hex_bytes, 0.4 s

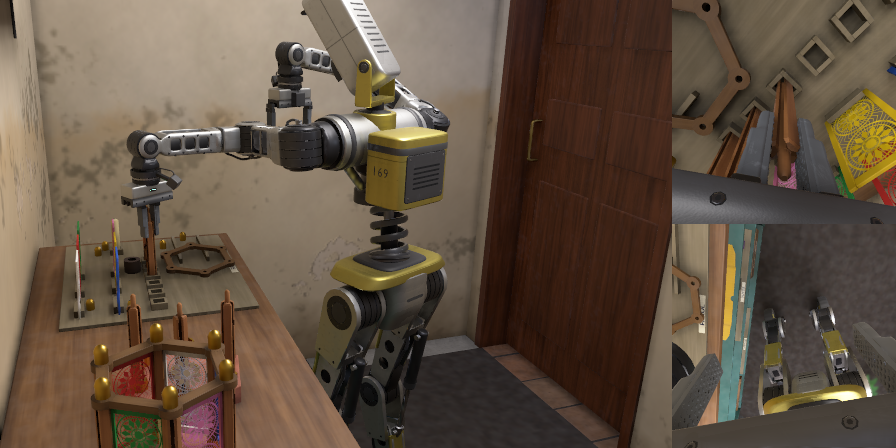R -117 302 1768, 0 100 0, 72 0 69, 110. L -429 499 1488, 1 100 1, -64 1 -77, 18. Base. Camera 633, 1 30 95, 100 -3 0

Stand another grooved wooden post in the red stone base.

80080080080080080000080D80D754800800800FF7800800800
